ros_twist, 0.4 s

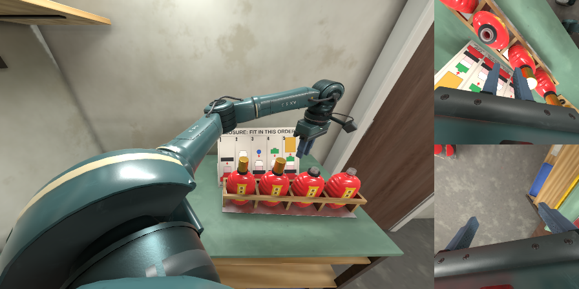R 377 -298 343, 0 0 -100, 0 100 0, 110. L 567 251 285, 1 0 -100, -100 7 -1, 25. Base. Head 56 32. Camera 79 74 587, 47 70 -54, 83 -56 0

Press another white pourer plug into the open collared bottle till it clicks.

right_twist: {linear: {x: 0.000, y: 0.000, z: 0.000}, angular: {x: 0.00, y: 0.00, z: 0.00}}
right_gripper: {position: 0.110}
left_twist: {linear: {x: -0.179, y: 0.151, z: 0.037}, angular: {x: 0.01, y: 0.00, z: 0.02}}
left_gripper: {position: 0.025}
cmd_vel: {linear: {x: 0.000, y: 0.000}, angular: {z: 0.000}}
head: {pan: 0.00, tilt: 0.00}
